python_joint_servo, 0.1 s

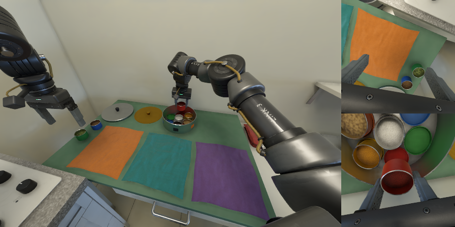R joints 108 7 -123 43 -75 24 152, 723 -242 932, 19 -9 -98, 43 90 0, 55. L joints 138 26 -128 95 -74 41 130, 531 272 1060, 0 0 -100, 33 94 -1, 110. Torso joints 625. Base. Head -14 37. Camera 135 -21 1335, 77 -20 -61, -25 -97 0
right.servo_j([1.880, 0.123, -2.155, 0.756, -1.310, 0.417, 2.661])
right.gripper.move(0.055)
left.servo_j([2.407, 0.460, -2.240, 1.656, -1.285, 0.712, 2.274])
left.gripper.move(0.110)
torso.move(0.625)
base.move(0.000, 0.000, 0.000)
head.move(-0.248, 0.650)

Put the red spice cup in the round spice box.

right.servo_j([1.866, 0.127, -2.148, 0.761, -1.302, 0.402, 2.668])
right.gripper.move(0.053)
